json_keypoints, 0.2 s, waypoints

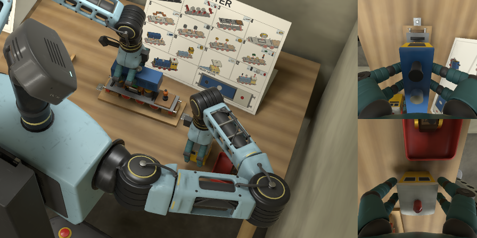R 382 -238 39, 0 0 -100, -99 -16 0, 78, tips 18 -47 131, 19 47 131, -19 47 131, -19 -47 131. L 438 25 117, 0 0 -100, 98 18 0, 35, tips 19 25 110, 19 -26 113, -19 -26 113, -19 25 112. Base. Camera -388 -540 1459, 48 24 -84, 52 -85 6
{"right": {"points": [381.0, -237.6, 159.2, 430.1, -230.0, 39.4, 333.0, -245.9, 39.0], "thumb": [18.1, -47.3, 131.1], "index": [18.6, 47.2, 131.2], "middle": [-18.6, 46.8, 130.8], "ring": [-18.6, -46.8, 131.0]}, "left": {"points": [437.7, 25.1, 237.1, 465.2, 29.6, 117.2, 411.2, 19.8, 116.9], "thumb": [18.6, 24.8, 110.4], "index": [18.6, -26.2, 112.9], "middle": [-18.6, -25.8, 112.7], "ring": [-18.6, 25.3, 112.2]}, "base": [0.0, 0.0, 0.000]}

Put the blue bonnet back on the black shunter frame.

{"right": {"points": [381.3, -237.3, 159.0, 430.1, -230.2, 39.0, 332.5, -245.0, 39.0], "thumb": [18.2, -47.5, 131.0], "index": [18.6, 47.5, 131.1], "middle": [-18.6, 47.2, 130.7], "ring": [-18.6, -46.3, 130.8]}, "left": {"points": [435.2, 32.4, 230.6, 455.7, 36.0, 110.7, 416.2, 29.0, 110.4], "thumb": [18.6, 7.9, 101.4], "index": [18.6, 1.8, 93.1], "middle": [-18.6, 1.3, 92.9], "ring": [-18.6, -0.7, 94.2]}, "base": [0.2, -0.5, -0.001]}
